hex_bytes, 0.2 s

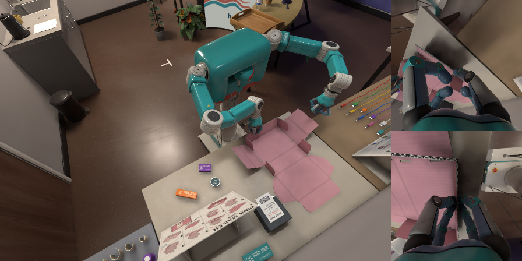R 252 974 634, 11 97 -21, 30 17 94, 5, tips 0 -9 122, 9 0 124, 0 9 123, -9 0 123. L 592 899 690, -20 97 -12, 89 23 40, 6, tips 0 0 123, 19 0 91, 0 -19 91, -19 0 91. Base. Camera 1035, -9 82 56, 99 11 0

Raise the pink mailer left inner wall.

8058037D6800800800E888007BF80584E8007FF8008468067BC8008046D07357C266D858A8BF4F800800800800800800800800800800800800800800800
